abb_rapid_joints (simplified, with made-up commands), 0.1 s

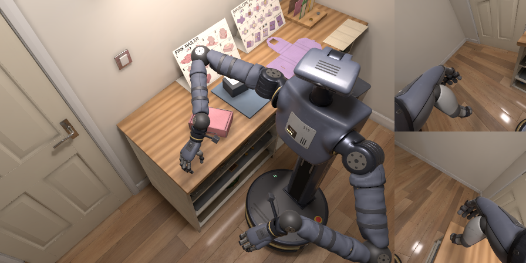R joints 106 69 -122 126 54 -45 69, 478 -226 1017, -3 18 -98, 99 14 0, 50, tips 15 14 125, 21 79 126, 4 80 125, -12 80 121, -28 82 109. L joints 31 47 -38 126 42 -77 43, 471 150 987, -4 -17 -99, -97 26 0, 72, tips 15 -4 124, 21 -90 125, 4 -90 126, -13 -91 121, -27 -92 108. Torso joints 769. Base. Camera 732 362 2184, -26 -52 -82, -81 57 -11
T_ROB_R: MoveAbsJ [106.4,68.8,-121.9,126.4,54.3,-44.9,68.7], v10, fine, tool0;
T_ROB_R: g_MoveTo 50.1;
T_ROB_R: Set_thumb [14.7,14.2,124.6];
T_ROB_R: Set_index [20.9,78.9,125.7];
T_ROB_R: Set_middle [4.0,79.6,125.5];
T_ROB_R: Set_ring [-12.4,80.0,121.4];
T_ROB_R: Set_little [-27.5,82.4,108.8];
T_ROB_L: MoveAbsJ [30.7,46.8,-38.5,126.4,42.2,-76.9,43.2], v10, fine, tool0;
T_ROB_L: g_MoveTo 71.6;
T_ROB_L: Set_thumb [15.0,-3.6,124.3];
T_ROB_L: Set_index [21.1,-90.4,125.4];
T_ROB_L: Set_middle [3.9,-90.1,125.6];
T_ROB_L: Set_ring [-12.5,-91.0,121.2];
T_ROB_L: Set_little [-27.3,-92.2,107.8];
Set_torso [769.2];
Set_base [0.0,0.0,0.0];

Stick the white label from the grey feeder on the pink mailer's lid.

T_ROB_R: MoveAbsJ [106.5,69.1,-122.0,126.6,54.3,-44.9,68.6], v300, fine, tool0;
T_ROB_R: g_MoveTo 50.0;
T_ROB_R: Set_thumb [14.5,14.0,124.6];
T_ROB_R: Set_index [20.9,79.1,125.7];
T_ROB_R: Set_middle [4.2,79.3,125.4];
T_ROB_R: Set_ring [-12.4,79.8,121.4];
T_ROB_L: MoveAbsJ [30.7,46.8,-38.5,126.6,42.1,-77.0,43.2], v300, fine, tool0;
T_ROB_L: g_MoveTo 71.7;
T_ROB_L: Set_middle [3.9,-90.2,125.6];
T_ROB_L: Set_ring [-12.5,-91.2,121.2];
T_ROB_L: Set_little [-27.4,-91.9,107.8];
Set_base [-0.3,0.0,-5.4];
